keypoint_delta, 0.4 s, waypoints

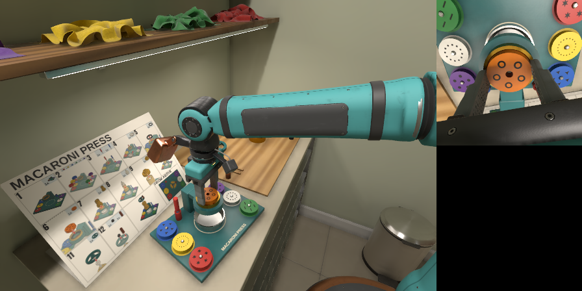R -45 432 455, 0 100 0, -51 0 -86, 54. Camera 559, -2 52 85, 100 4 0

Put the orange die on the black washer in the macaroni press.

R500502500506500511494501491
